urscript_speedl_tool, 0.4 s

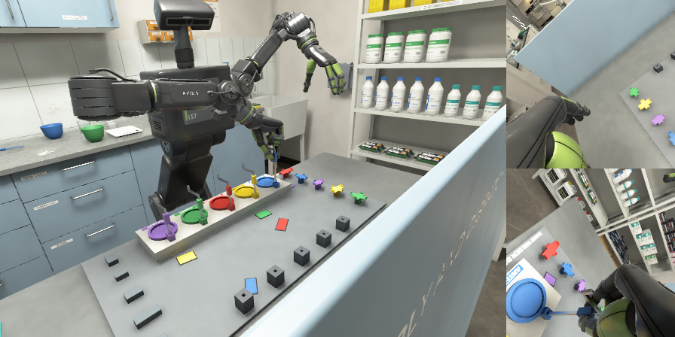R 44 281 756, 28 92 -28, 75 -2 66, 0, tips 15 37 124, 16 59 125, 7 45 63, -10 42 56, -22 42 51. L 211 124 920, 0 100 0, -67 0 75, 96, tips 15 12 123, 21 -106 124, 4 -106 125, -13 -107 122, -28 -104 102. Base. Camera 423, -2 39 92, 100 6 0

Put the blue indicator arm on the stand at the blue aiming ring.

speedl(in_tool([0.008, 0.000, 0.022, 0.00, 0.00, 0.00]), a=5) # right
rq_move(255) # right
set_thumb([0.000, 0.000, 0.000]) # right
set_index([0.000, 0.000, 0.000]) # right
set_middle([0.000, 0.000, 0.000]) # right
set_ring([0.000, 0.000, 0.000]) # right
set_little([0.000, 0.000, 0.000]) # right
speedl(in_tool([0.000, 0.000, 0.000, 0.00, 0.00, 0.00]), a=5) # left
rq_move(0) # left
set_thumb([0.000, 0.000, 0.000]) # left
set_index([0.000, 0.000, 0.000]) # left
set_middle([0.000, 0.000, 0.000]) # left
set_ring([0.000, 0.000, 0.000]) # left
set_little([0.000, 0.000, 0.000]) # left
set_base([0.000, 0.000, 0.000])
